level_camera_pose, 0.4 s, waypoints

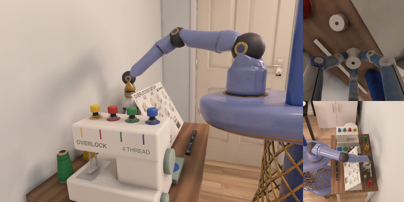R -125 351 993, 0 100 1, 8 1 -100, 26, tips 0 -22 146, 18 11 146, -18 11 146. Base. Camera 414, -1 23 97, 100 4 0
R469588498500600501508501400026t500500500i500500500m500500500 B500500500

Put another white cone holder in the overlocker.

R451562478500600501500501400012t500511496i488492494m513492493
